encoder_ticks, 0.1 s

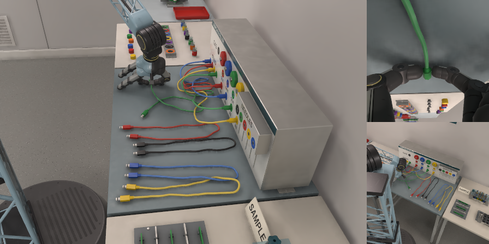R joints -42 104 -51 111 -47 -83 -57, 569 14 856, 16 37 -91, -88 48 4, 14, tips 0 -21 158, 30 125 156, 0 16 161, -30 124 157. Torso joints 857. Camera 35 -1026 1566, 44 65 -62, 84 -54 3
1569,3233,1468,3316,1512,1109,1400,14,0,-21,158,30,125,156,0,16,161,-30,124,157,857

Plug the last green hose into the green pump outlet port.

1567,3231,1471,3320,1516,1108,1397,1,0,-14,154,30,121,160,0,2,153,-30,121,160,857
